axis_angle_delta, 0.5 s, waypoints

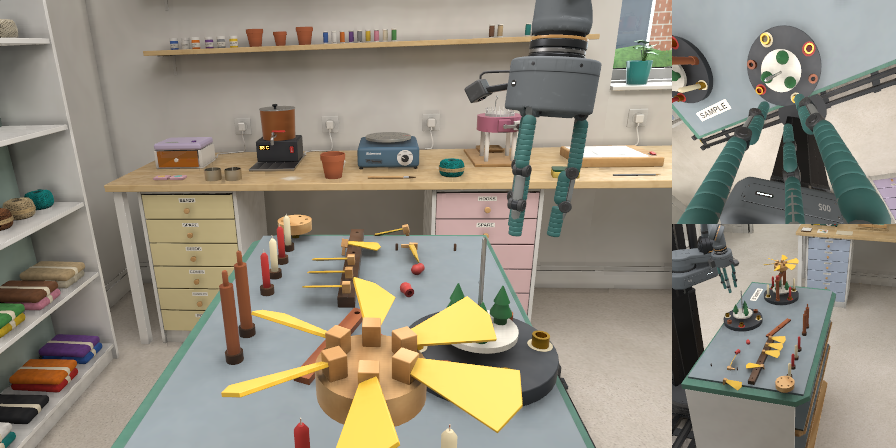R 357 80 1036, 3 15 -99, 74 -67 -8, 47. Base. Camera 196 715 1256, 56 -76 -33, -81 -58 -4

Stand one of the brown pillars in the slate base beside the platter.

position: 4.4 5.2 3.9; rotation: 0.82 0.04 -0.57 15.5
